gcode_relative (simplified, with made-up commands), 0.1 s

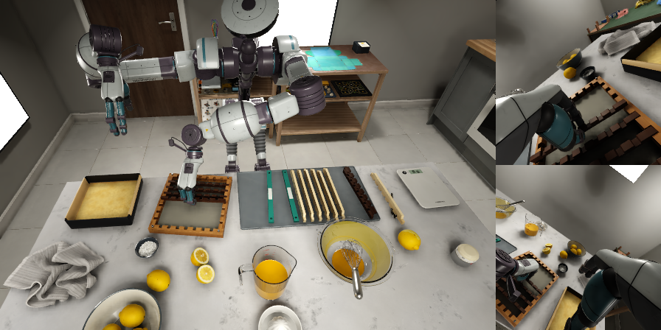R 573 -475 364, 0 -1 -100, 100 0 0, 119, tips 21 -14 152, 30 130 154, 6 130 155. L 685 -290 47, 5 2 -100, -98 19 -5, 6, tips 21 -46 153, 30 -72 154, 6 -72 154. Base. Camera 1414 -140 913, -71 8 -70, 10 99 0

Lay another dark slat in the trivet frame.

T2 G91 G1 X-0.6 Y-0.4 Z-2.9 A-0.6 B0.3 C0.0 S0.0
